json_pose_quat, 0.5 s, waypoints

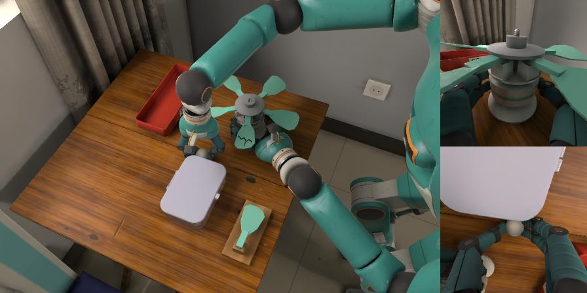R 586 -73 654, 0 1 -100, 99 -11 0, 20, tips 0 -19 145, 12 18 146, -12 18 146. L 474 -169 678, 54 -83 -13, -84 -55 0, 69, tips 0 44 145, 12 -42 146, -12 -42 146. Base. Camera 460 447 1451, 9 -56 -82, -99 -9 -4
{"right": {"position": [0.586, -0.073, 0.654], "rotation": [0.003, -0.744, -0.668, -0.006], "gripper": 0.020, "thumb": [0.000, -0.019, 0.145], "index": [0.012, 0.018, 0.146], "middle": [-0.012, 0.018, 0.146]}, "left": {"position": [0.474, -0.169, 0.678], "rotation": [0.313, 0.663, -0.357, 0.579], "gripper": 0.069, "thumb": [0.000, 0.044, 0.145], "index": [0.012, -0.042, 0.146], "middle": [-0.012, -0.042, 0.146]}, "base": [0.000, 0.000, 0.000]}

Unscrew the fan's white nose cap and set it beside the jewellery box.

{"right": {"position": [0.586, -0.073, 0.662], "rotation": [0.003, -0.743, -0.669, -0.006], "gripper": 0.039, "thumb": [0.000, -0.029, 0.145], "index": [0.012, 0.028, 0.146], "middle": [-0.012, 0.028, 0.146]}, "left": {"position": [0.474, -0.168, 0.678], "rotation": [0.312, 0.663, -0.358, 0.579], "gripper": 0.054, "thumb": [0.000, 0.005, 0.135], "index": [0.012, -0.010, 0.140], "middle": [-0.012, -0.010, 0.139]}}
